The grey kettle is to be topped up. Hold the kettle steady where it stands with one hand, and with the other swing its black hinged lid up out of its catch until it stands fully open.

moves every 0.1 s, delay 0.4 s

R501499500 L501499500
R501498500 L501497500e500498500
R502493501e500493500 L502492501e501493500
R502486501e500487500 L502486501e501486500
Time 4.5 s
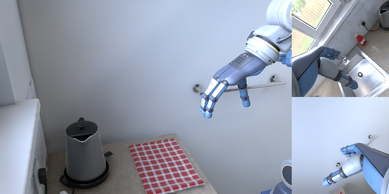C526 R603574489412514545547514587080t513490603i518589604m503590605r489590602e663602379 L540568379500600500596500527081t513510603i518411604m503411605r489410602e620581376

R501480501e500481500 L501480500e499482500
R501475500e500478501 L501475500e492482501
R501474500e500477501 L501473501e488484502
R501475501e500478501 L501474501e490483502
R502478501e500478500 L502477501e497480500
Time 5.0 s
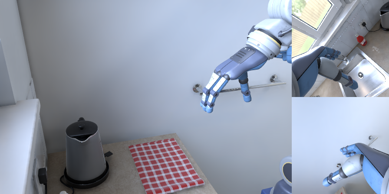C526 R603570489412514545547514587080t513490603i518589604m503590605r489590602e662599379 L540564379500600500596500527081t513510603i518411604m503411605r489410602e620578376

R502479500e500479500 L502478501e500480500
R502479500e500479500 L501478500e500479500
R501479501e500479500 L501478500e502478500
R501478501e500478500 L501477501e499479500
R501477500e500478500 L502477501e499479500
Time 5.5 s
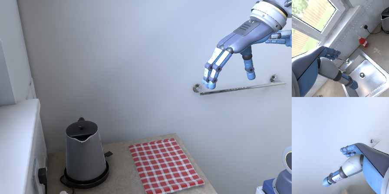C526 R603557489412515545547514587080t513490603i518589604m503590605r489590602e662587379 L540551379500600500596500527081t513510603i518411604m503411605r489410602e616568377

R502478500e500479500 L501478500e500479500
R502479501e500479500 L502478500e503477500
R502479501e500479500 L501479501e504477499
R501482501e500480499 L502481501e510474498
R501488500e501484498 L501487500e515475498
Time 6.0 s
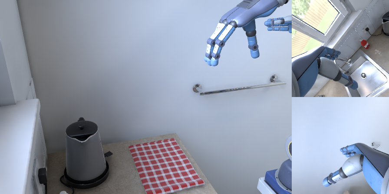C526 R603545489412515545547514587080t513490603i518589604m503590605r489590602e662575379 L540539379500600500596500527081t513510603i518411604m503411605r489410602e615557377

R502494500 L502493500e510486499
hold
hold
hold
hold
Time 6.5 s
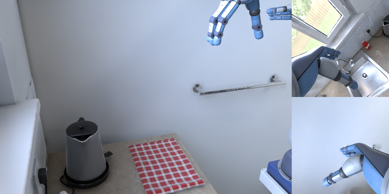C526 R603536489412515545547514587080t513490603i518589604m503590605r489590602e662565379 L540531379500600500596500527081t513510603i518411604m503411605r489410602e619544376

R488495505501495495500t500510501i500490501m500489500r500489500 L487505505499503502500t500490501i500510501m500511500r500511500
R474492509503490490500t500512501i500488501m500488500r500488500 L471512511499506504500t500489501i500512501m500512500r500512500
R460490512505485485500t500513501i500488501m500488500r500489500 L457519518499508506500t500487501i500513501m500512500r500512500
R450490513506482482500t500504500i500496500m500495500 L451523521499509508500t500491500i500507500m500507500r500506500
R443491511507480481500t500501500i500500499m500499500r500496500 L449526523499510508500t500491500m500503500r500506500
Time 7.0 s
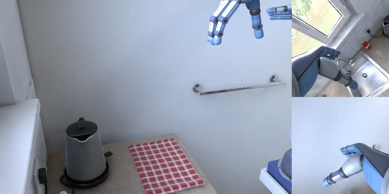C526 R602536489412515544546513588080t513490603i518589604m503589605r489590602e663564379 L539531379500600500596500527081t513510603i518411604m503411605r489410602e620543376

R441494508508480482500t500509500i500496500m500498500e485472545 L450526524500510509500t500496500i500502500m500504500
R440497506509480483500t500502500i500498500e473476536 L452528525500510509500t500499500i500499500m500502500r500504500
R440500504510480484500t500509500i500495501m500496500e472478538 L454529526500509509500t501488499i500507500m500505500
R439503500510480485500t500497500i500501500m500499500e476481542 L457529526500509509500t500499500i500503500m500503500r500502500
R438506497511480486500e474484544 L460529526501508509500t500490499i500505499m500504499
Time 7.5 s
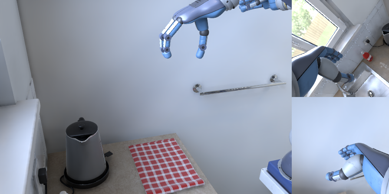C526 R577533493410540519518493598062t513502605i518576605m503577605r490576602e665550400 L514543388488599499599512511055t513493605i518426606m503425605r490426602e611548378

R438509494511480487500e471488544 L462530526501508509500t499505500i500499500m500501500
R438511492511480487500 L464532527501508509500i500499500
R438514489512480488500 L467532527501507509500
R439518487512480489500 L469532526502506509500t500503500m500499500
R440522486512480490500 L471533525502506509500
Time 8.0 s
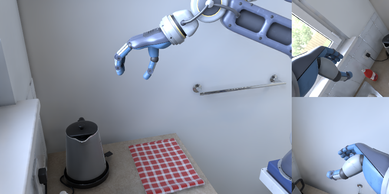C526 R543535493422563498477475594056t513505605i518574606m503574605r490575602e651539421 L489559402472596502596528495043t513486604i518431605m504430605r490429602e600555381

R442524484512481491500 L474534525502506510500
R443527483512481491500 L477534524501505510500
R445529482512481492500 L479534523501504509500
R447533481512482493500 L480535522502504509500
R449535480512482494500 L483535522502504509500
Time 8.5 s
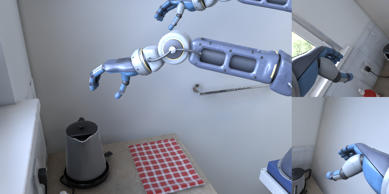C526 R510546486441580488439466571058t513504605i518575605m503574605r490575602e630537440 L471577416458590509589543484050t512492604i518430606m504429605r490429602e591564384

R451538481512482494500 L486535521502503510500
R453540482511483495500 L488535521502503510500
R456543482511484496500 L491535521503503509500
R458545483511484496500 L493535520503502509500
R461548486511484496500 L496535520503502509500
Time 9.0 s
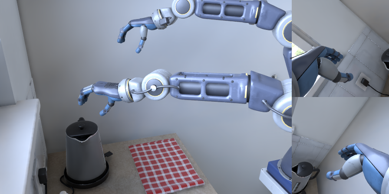C526 R481564475457590490415464538058t513504605i518575605m503574605r490575602e605543452 L459596429444581515579558479050t512492604i518430606m504429605r490429602e583573389

R464550488511485497500 L499536520503503509500
R467552490511486497500 L502535518503503509500
R470553492510486498500 L504534517503502509500
R475552495509488498500 L506531516503502508500
R480547499508490499500 L507529514502502507500
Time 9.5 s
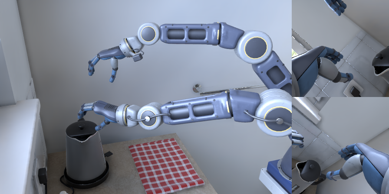C526 R458589467467595498405467503058t513504605i518575605m503574605r490575602e581558458 L454615440432570522567571479050t512492604i518430606m504429605r490429602e579583400

R486538501507492499500 L506522510502502506500
R491528503505494499500 L506517507502501504500
R496514501 L505508504
L503501502500500501500
hold
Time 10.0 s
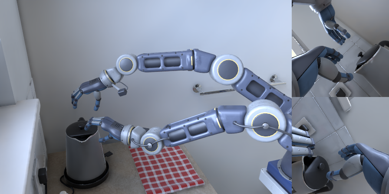C526 R444617464470595508407473476058t513504605i518575605m503574605r490575602e563578462 L455633449424558528555581480050t512492604i518430606m504429605r490429602e578595409

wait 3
L502498499
R503498499 L502497499
R503497499 L502497499
hold
hold
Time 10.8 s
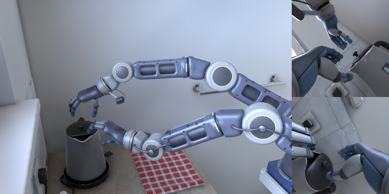C526 R442623465471595509407474472058t513504605i518575605m503574605r490575602e560585462 L456636450422556529552583480050t512492604i518430606m504429605r490429602e577598410

hold
L495502502t500495500i500505500m500505500r500505500
L489506505500500499500
L485511506t500495500m500505500r500505500
L485510507499500499500t500496500i500505500m500505500r500505500
L487510506499500499500t500496500i500506500m500505500r500505500
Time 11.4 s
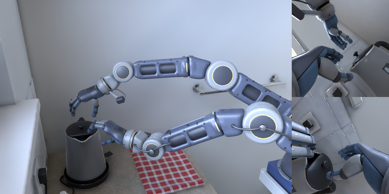C526 R442622465471595509407474472058t513504605i518575605m503574605r490575602e560584462 L457635450422556529552583480050t512492604i518430606m504429605r490429602e577597410

L489507504500500499500t500496500m500505500r500505500
L492506503500500499500t500496500i500506500m500505500r500505500
L495504502t500496500i500506500m500505500r500505500
Lt500496500i500506500m500505500r500505500
Lt500496500i500506500m500505500r500505500
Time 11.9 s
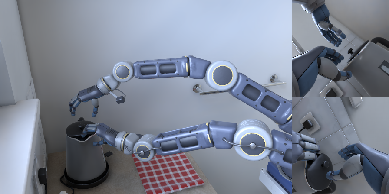C526 R442622465471595509407474472058t513504605i518575605m503574605r490575602e560584462 L449641453423558528554582480036t512485604i518437606m504437605r490437602e572612409

L502498500t500496500i500506500m500505500r500505500
Lt500495500i500506500m500505500r500505500
Lt500495500i500501499m500505500r500505500
Lt500495500m500505500r500505500
Lt500495500i500500499m500505500r500501500
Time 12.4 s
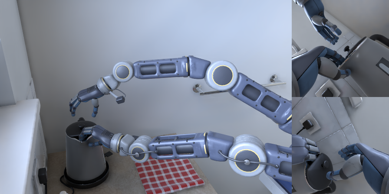C526 R442622465471595509407474472058t513504605i518575605m503574605r490575602e560584462 L446643454424559528555581480022t513480605i518446606m504444605r490444602e570622407

Lt500495500m500505500
Lt500495500m500501500
Lt500495500m500500499
Lt500495500
Lt500495500
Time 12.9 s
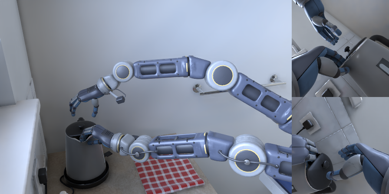C526 R442622465471595509407474472058t513504605i518575605m503574605r490575602e560584462 L446643455424558528555581480012t513473605i518447605m504451606r489448603e570623407

Lt500498500m500502499r500502499
Lt501492496i500506498m500505498r500503499
Lt502483491i499512496m500508497r500504498
Lt503474485i499518493m500511495r501505498
Lm500511495
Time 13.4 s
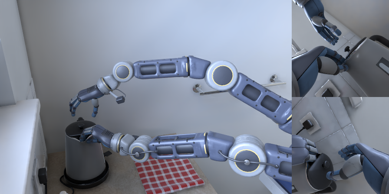C526 R442622465471595509407474472058t513504605i518575605m503574605r490575602e560584462 L446643455424558528555581479005t513466605i518447605m504450606r489448603e570623407

R500503500t500503500i500496500m500495500r500495500 Lt502483489
R498511501501499500500 Lt503486491
R497517501t500503500i500496500m500495500r500495500 Lt503486491i499517493
R496520501500499500500t500503500i500495500m500495500r500495500
R496519501500498500500t500503500m500495500r500495500
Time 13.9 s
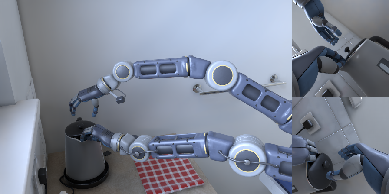C526 R442622465471595509407474472058t513504605i518575605m503574605r490575602e560584462 L446642455424558528554581479000t514453599i518449605m503453605r490450601e570623407

R496517502t500504500i500495500m500495500r500495500
R497512501i500495500m500495500r500495500
R498509500t500504500i500495500m500495500r500495500
R500505500t500504500i500495500m500495500r500495500
R501504500500499500500t500505500i500494500m500495500r500495500 Lt503486491
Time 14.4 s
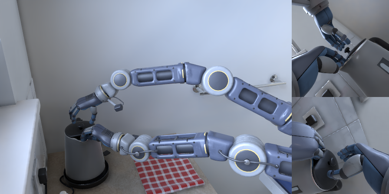C526 R439631466471595509408475470047t513508605i518568605m503567605r490567602e557590464 L446642455424558528554581479000t513452599i519450605m503454605r490451601e570623407

Rt501505500i500494500m500495500r500495500
Rt501505500i500494500m500495500r500495500
Rt501505500i500499500m500495500r500495500 Lm501509495
R501501498502499500500t501500500i500505499m500508500r500508500
R501498498506496501500i500506499
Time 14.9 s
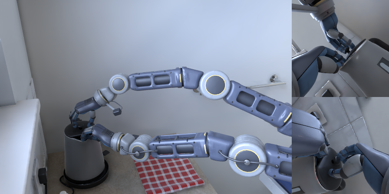C526 R438635467471595509408475469035t512512605i518561606m504559605r490560602e556594464 L446642455424558528554581479000t513452599i519450605m503453605r490452601e570623407

R500496497510493501500i500506499
R500495496513492501500t501498500i500502500
R500497495515491501500i500499500
R501501497515491501500
R501502499511493500500
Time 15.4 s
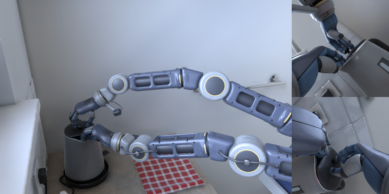C526 R438635466470595512409476466033t512516604i518563605m503561606r490561602e555594463 L446642455424558528554581479000t513452598i519451605m503454605r490452601e570623407

R501501499
R502499499501499500500
hold
hold
R501499499
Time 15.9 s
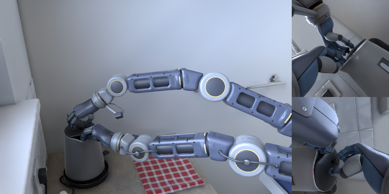C526 R437635466466589530416485448037t513514604i518564605m503564605r490565602e555594461 L446642455424558528554581479000t512452598i519451604m502454605r490452601e571623407

Rt500505500i500496500m500495500r500495500 Lt503489493i498514494m501508496
R501500499 Lt502496498i498509497m501505498r499500500
R502500499t500505500i500496500m500495500r500495500 Lt501504501i499504499m501503499r499499501
R502501499t500504500i500496500m500494500r500495500 Lt501504502
Rt500504500i500496500m500495500r500495500 Lt503493496i499512495m501506496r500501500
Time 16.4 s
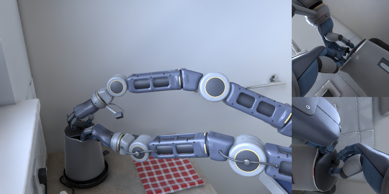C526 R437635466466589530417486447037t513514604i518564605m503564605r490565602e555594461 L446642455424558528554581479000t512451598i519451604m502454605r490452601e571623407

Rt500504500i500496500m500494500r500495500 Lt503485491i498517493m501509495r501503499
Rt501505500i500496500m500494500r500494500
Rt501505500i500496500m500494500r500495500
R501500500t501505500i500496500m500499499r500494500 Lr500503499
Rt501505500i500495500m500500499r500494500
